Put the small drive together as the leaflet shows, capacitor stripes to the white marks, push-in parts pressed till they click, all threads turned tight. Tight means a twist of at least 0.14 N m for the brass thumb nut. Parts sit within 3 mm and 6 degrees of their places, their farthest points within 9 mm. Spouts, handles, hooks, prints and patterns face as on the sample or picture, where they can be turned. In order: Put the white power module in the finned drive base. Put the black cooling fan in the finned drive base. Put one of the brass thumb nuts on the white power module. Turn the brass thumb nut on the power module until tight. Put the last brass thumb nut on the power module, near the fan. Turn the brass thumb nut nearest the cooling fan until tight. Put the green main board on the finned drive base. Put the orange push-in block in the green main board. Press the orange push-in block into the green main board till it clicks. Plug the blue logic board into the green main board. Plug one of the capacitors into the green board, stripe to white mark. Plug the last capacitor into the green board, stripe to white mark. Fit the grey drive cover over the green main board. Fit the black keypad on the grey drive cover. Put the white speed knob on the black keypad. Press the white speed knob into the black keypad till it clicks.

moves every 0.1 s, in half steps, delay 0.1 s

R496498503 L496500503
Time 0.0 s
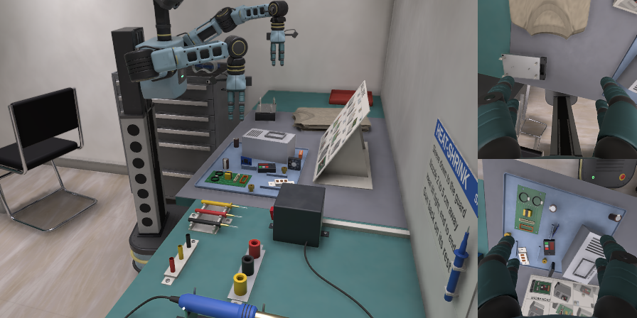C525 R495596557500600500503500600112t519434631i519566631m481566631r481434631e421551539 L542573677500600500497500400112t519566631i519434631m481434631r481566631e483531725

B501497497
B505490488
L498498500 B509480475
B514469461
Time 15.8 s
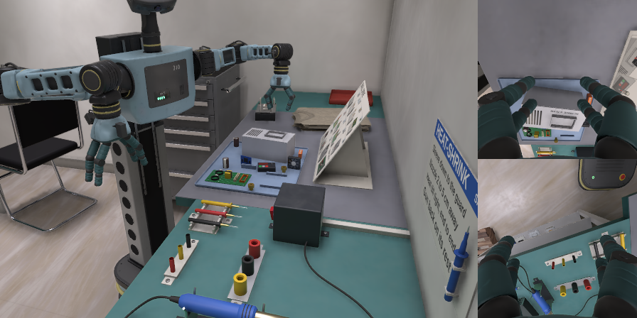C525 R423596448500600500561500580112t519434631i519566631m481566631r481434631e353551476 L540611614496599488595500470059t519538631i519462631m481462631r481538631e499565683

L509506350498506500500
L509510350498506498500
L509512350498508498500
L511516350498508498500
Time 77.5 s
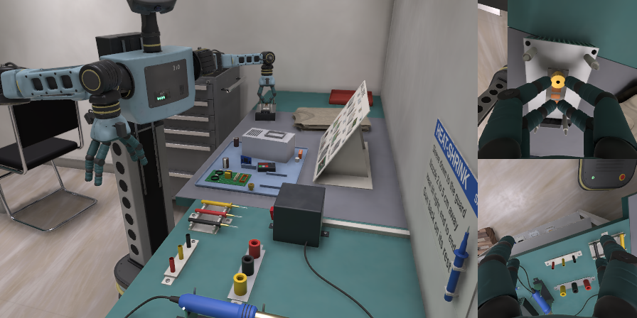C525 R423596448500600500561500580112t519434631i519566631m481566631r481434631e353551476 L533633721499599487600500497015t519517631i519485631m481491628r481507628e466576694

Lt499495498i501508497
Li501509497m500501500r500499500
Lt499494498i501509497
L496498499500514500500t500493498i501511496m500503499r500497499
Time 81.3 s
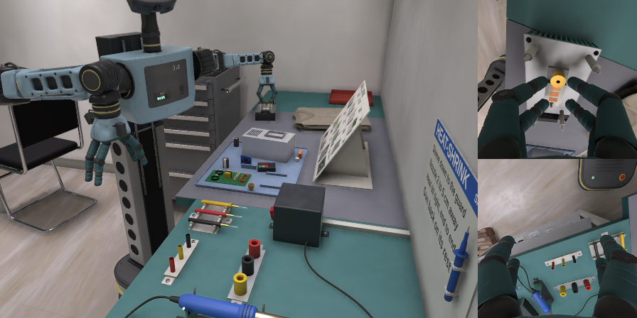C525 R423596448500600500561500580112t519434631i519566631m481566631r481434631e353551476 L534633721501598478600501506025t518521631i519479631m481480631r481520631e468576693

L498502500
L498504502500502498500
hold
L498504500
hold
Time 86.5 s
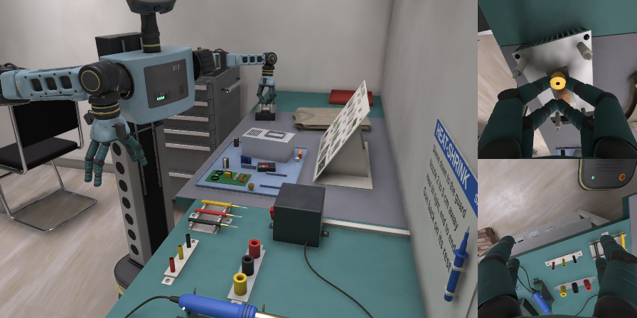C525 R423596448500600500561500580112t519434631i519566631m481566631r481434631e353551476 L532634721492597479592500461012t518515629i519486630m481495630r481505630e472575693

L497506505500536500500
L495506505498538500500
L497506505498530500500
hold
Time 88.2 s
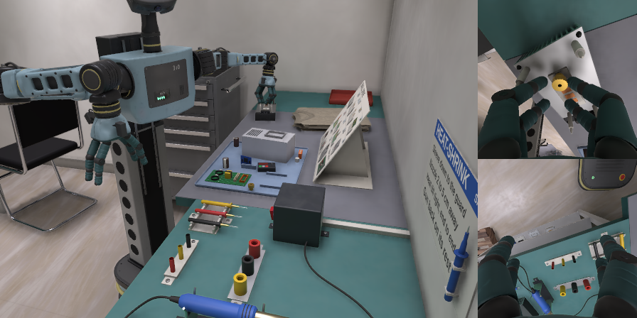C525 R423596448500600500561500580112t519434631i519566631m481566631r481434631e353551476 L531634723487597482581500442025t519521629i519480631m481481631r481519631e473574693

L501480494t499513502
L501456494t499510502e496494501
L498420498t500495500e494474503
L496392501t500489500e495448505
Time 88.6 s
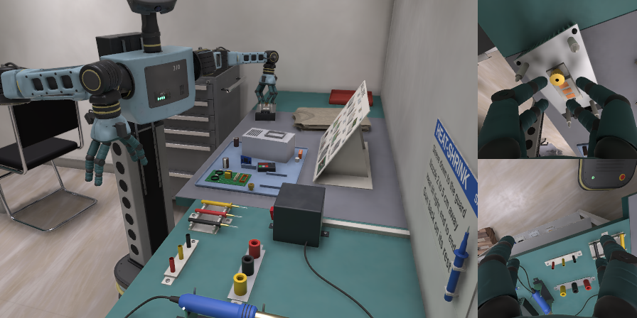C525 R423596448500600500561500580112t519434631i519566631m481566631r481434631e352551476 L531629722487597482581500441036t518531632i519479631m481479631r481521631e472572693

Re498502500 L496374501e498422502
L498372500e502410498
L500388498e510420496
L502414498e511436494
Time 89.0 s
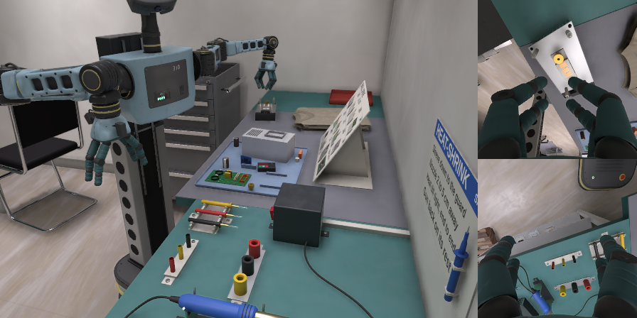C525 R423596448500600500561500580112t519434631i519566631m481566631r481434631e353552476 L531612722487598482581500441027t518522631i519479631m481479631r481521631e472564694

L501448496e507458495
L500474498e504480497
hold
hold
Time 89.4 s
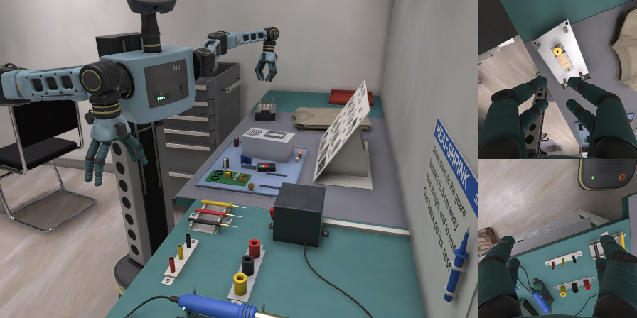C525 R423596448500600500561500580112t519434631i519566631m481566631r481434631e353552476 L531603722487597482581500441026t518522631i519479631m481479631r481521631e473555693

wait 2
L502498498
L514496487500504498500
L539492469499512494500
L571486439498524488500e531490493
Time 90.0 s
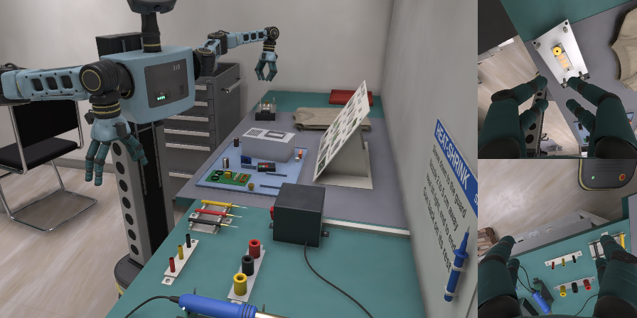C525 R423596448500600500561500580112t519434631i519566631m481566631r481434631e353552476 L532603721487597481580499441026t518522631i519479631m481479631r481521631e474555693

L603482403495534483500e542486487
L628482358492546477500e558486484
L644486309485556474500e569486476
L646492254475566474500e584494467
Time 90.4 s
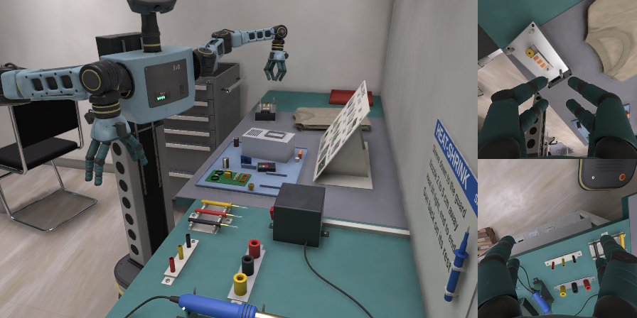C525 R423596448500600500561500580112t519434631i519566631m481566631r481434631e353552476 L545601709491598481570493429026t518522631i519479631m481479631r481521631e479554691

L631502197463576474500e595508461
L597514144450582478500e600526454
L547518102434584483500e602542446
L482514077417582492500e599562438
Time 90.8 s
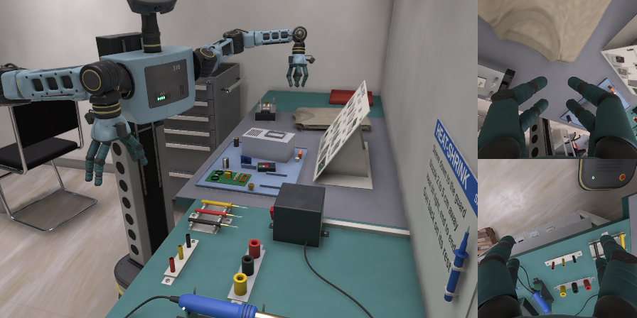C525 R423596448500600500561500580112t519434631i519566631m481566631r481434631e353552476 L567600666495595469536473411026t518522631i519479631m481479631r481521631e494554685

L411498075401578505500e589582438
Re498502500 L346460088382566520500e572610437
L317404122367538541500e552624438
L346358185370494569500e533616446
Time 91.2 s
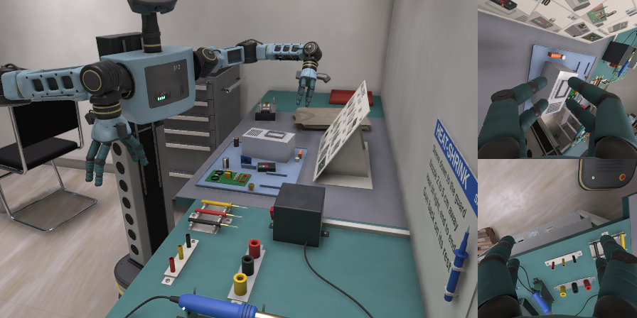C525 R423596448500600500561500580112t519434631i519566631m481566631r481434631e353552476 L559601599474572436499434425026t518522631i519479631m481479631r481521631e509566675

L414340259393456598500e521584456
L485354320423434621500e520550460
Re500494502 L534390356448428637500e521530460
L561438380471426649500e524514461
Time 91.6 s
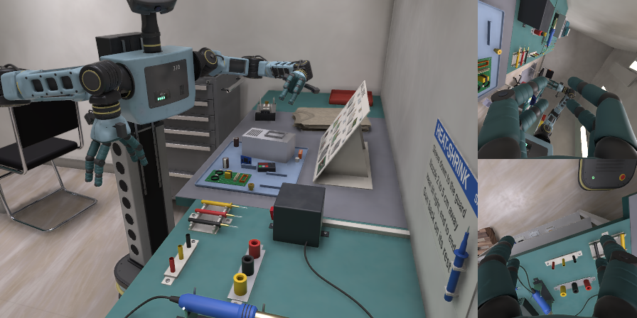C525 R423596448500600500561500580112t519434631i519566631m481566631r481434631e352552476 L541575551470502405548414483026t518522631i519479631m481479631r481521631e515581666

L568496397489428658500e525508459
L560554413507432661500
L538604428524434662500
L515628447539438656500
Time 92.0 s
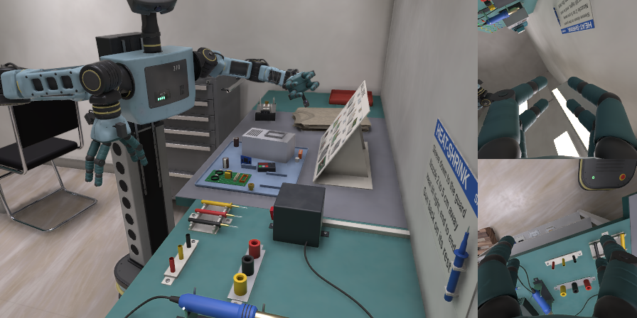C525 R423596448500600500561500580112t519434631i519566631m481566631r481434631e352551476 L551571535508487401594469512026t518522631i519479631m481479631r481521631e518582661

L494618465546444640500e537462443
L479592483553452619500e538442447
L466566504555460598500e534426450
L453548522561468581500e529416454
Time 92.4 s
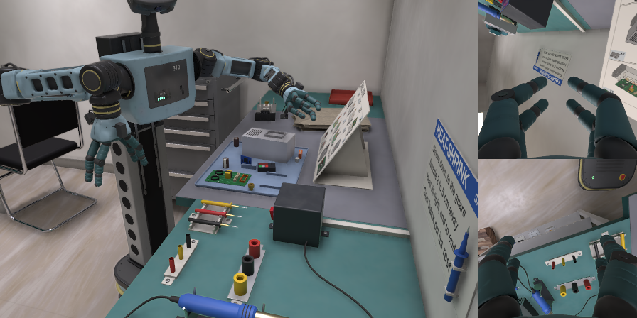C525 R423596448500600500561500580112t519434631i519566631m481566631r481434631e352552476 L552592527535532412579541546026t518522631i519479631m481479631r481521631e524575651

Re502496500 L444540542563470572500e521412460
L437532560566474564500e513412467
L434522576567474558500e506412475
Re500496500 L432510589567476549500e500416476
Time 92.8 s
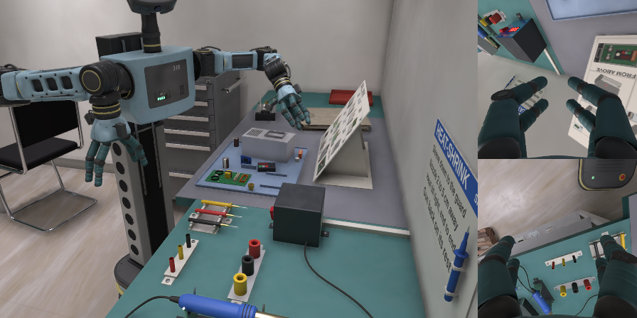C525 R423596448500600500561500580112t519434631i519566631m481566631r481434631e352552476 L544599534528571435551547572026t518522631i519479631m481479631r481521631e527562646

L435500596566476543500e495416483
L438490598561478538500e491422483
L444482597556480533500e486426492
L449476592551482528500e485434493
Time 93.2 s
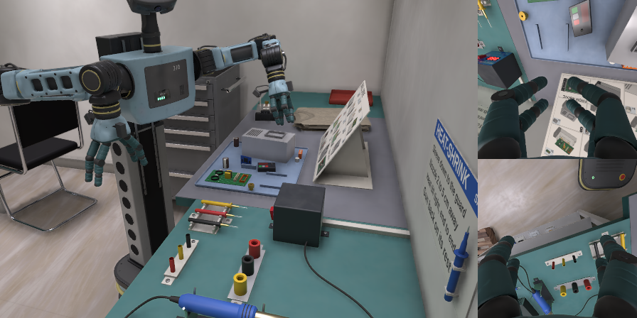C525 R423596448500600500561500580112t519434631i519566631m481566631r481434631e352551476 L534600549515593466531528591026t518522631i519479631m481479631r481521631e526550644

L455472583545484525500e485444494
L462472572538486520500e485454496
L467474558531488517500e487462496
L475478545524492512500e491472495
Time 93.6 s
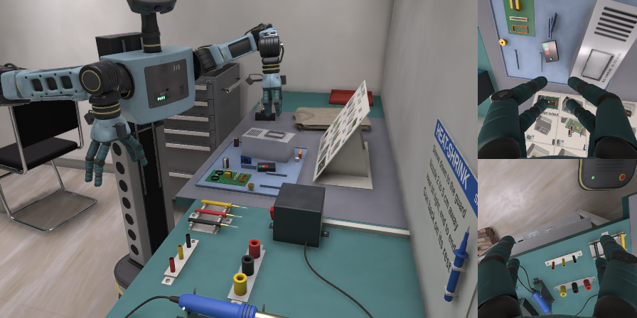C525 R423596448500600500561500580112t519434631i519566631m481566631r481434631e352552476 L526596563505599490520509598026t518522631i519479631m481479631r481521631e523542645

L483484531516494509500e493482497
L491490518509498505500
hold
hold
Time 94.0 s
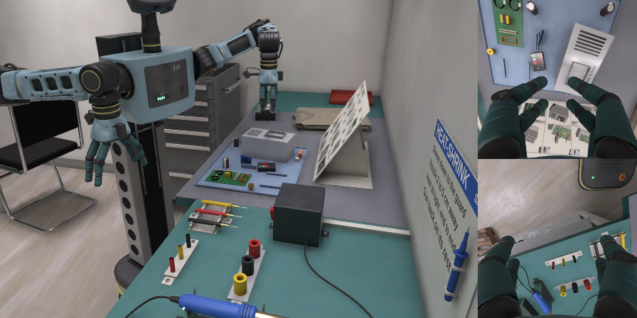C525 R423596448500600500561500580112t519434631i519566631m481566631r481434631e352552476 L524594568500600499517501599026t518522631i519479631m481479631r481521631e522539645

hold
L495508485500508500500t500502500i500498500m500497500r500502500
L490518465500518498500t500504500i500496500m500496500r500504500
L481532434499532496500
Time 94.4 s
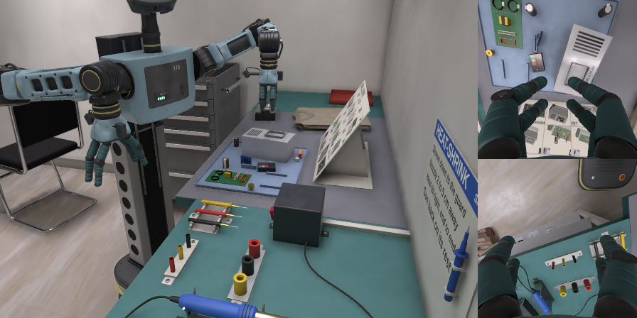C525 R423596448500600500561500580112t519434631i519566631m481566631r481434631e352552476 L523594567500600500519500598028t518523631i519478631m481478631r481522631e522539644

L475542411497544494500
L469552392497554492500e512496392
L466556384495560493500e508504383
L465560380495562493500e502510380
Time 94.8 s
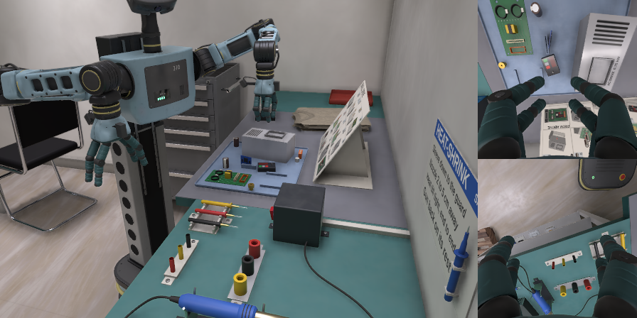C525 R423596448500600500561500580112t519434631i519566631m481566631r481434631e352552476 L519602550503600499545499589034t518525631i519475631m481475631r481525631e525538627

L465562380493562493500e498522383
L466566382493560493500e492530386
L466568382491560493500e487536389
L466570384491560495500
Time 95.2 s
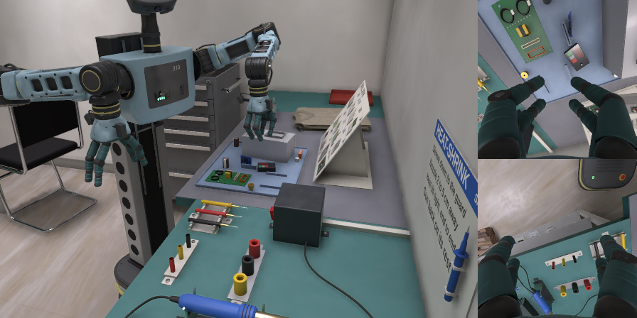C525 R423596448500600500561500580112t519434631i519566631m481566631r481434631e352552476 L514612531506600495571499570034t518525631i519475631m481475631r481525631e523542608

L468574386491558495500
L470578394491556495500
L474580405491550495500
L480574432491536497500
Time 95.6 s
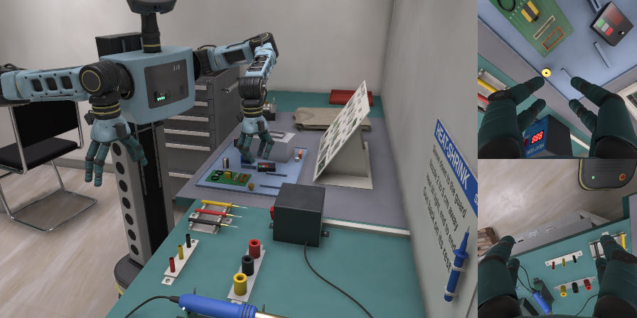C525 R423596447500600500561500580112t519434631i519566631m481566631r481434631e352552476 L509625514505599490589499545034t518525631i519475631m481475631r481525631e519551592

L487562460494522499500
L493542483
hold
L498508500498502498500
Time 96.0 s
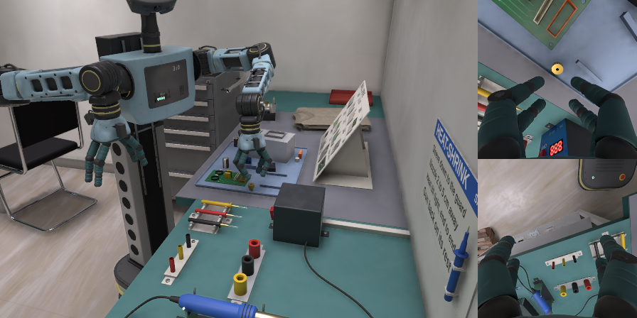C525 R423596448500600500561500580112t519434631i519566631m481566631r481434631e352552476 L507633508505599488593500536034t518525631i519475631m481475631r481525631e518557588

hold
hold
L500498502
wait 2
L501498504e498494498
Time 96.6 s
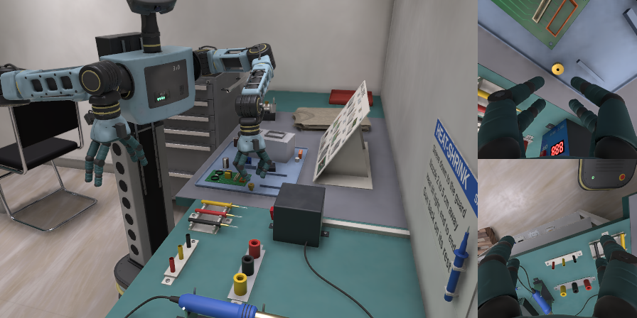C525 R423596448500600500561500580112t519434631i519566631m481566631r481434631e352552476 L507633508505599487593500536034t518525631i519475631m481475631r481525631e518557588

L501498506
hold
L501498504
hold
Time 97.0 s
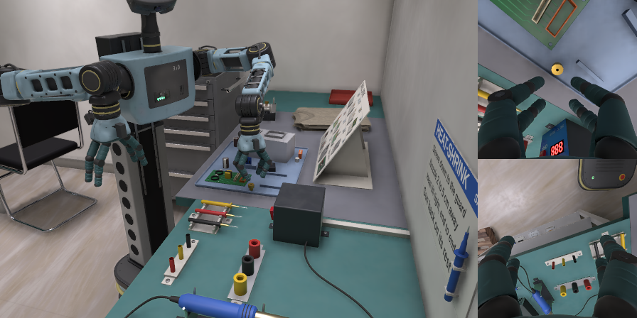C525 R423596448500600500561500580112t519434631i519566631m481566631r481434631e352552476 L507633508505599487593500536034t518525631i519475631m481475631r481525631e518556588

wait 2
L498520502
L498538500
L498552500
L500552500
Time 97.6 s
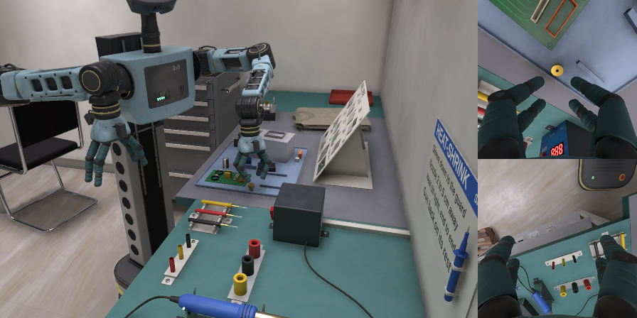C525 R423596448500600500561500580112t519434631i519566631m481566631r481434631e352552476 L507635508505599487593500536034t518525631i519475631m481475631r481525631e517557587

L500540502498500500500
L499528504
hold
hold
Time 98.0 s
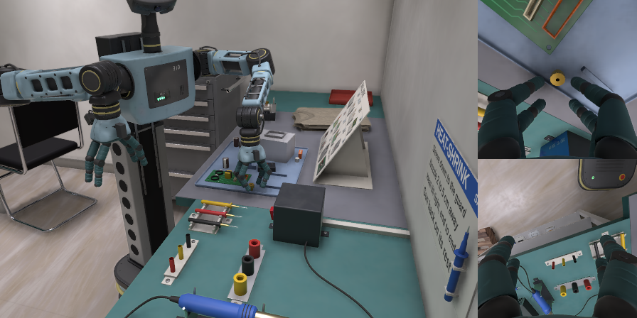C525 R423596448500600500561500580112t519434631i519566631m481566631r481434631e352552476 L507642508505599487593500536034t518525631i519475631m481475631r481525631e517561586

hold
Lt500494500i500505500m500505500r500495500
hold
Lt500494500m500505500
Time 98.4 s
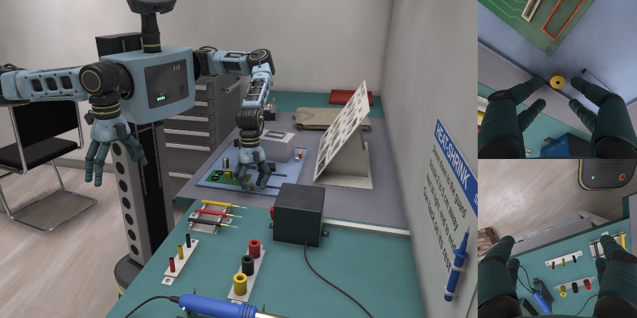C525 R423596448500600500561500580112t519434631i519566631m481566631r481434631e352552476 L507643508505599487593500536029t518523631i519477631m481477631r481523631e517562586

Lt500494500i500505500m500505500r500495500
Lt500494500i500504500m500505500r500495500
Lt500494500i500504500m500505500r500495500
Lt500499499i500499500m500505500r500495500
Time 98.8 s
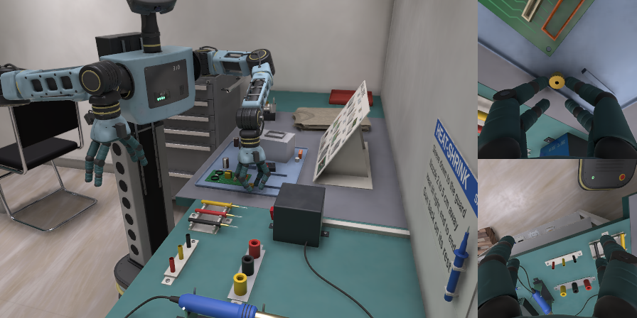C525 R423596448500600500561500580112t519434631i519566631m481566631r481434631e352552476 L507643508505599487593500536018t518516632i519481631m481483631r481517631e517561586

Lm500505500r500495500
Lm500505500r500495500
Li500501500m500505500r500495500
Lm500505500r500495500
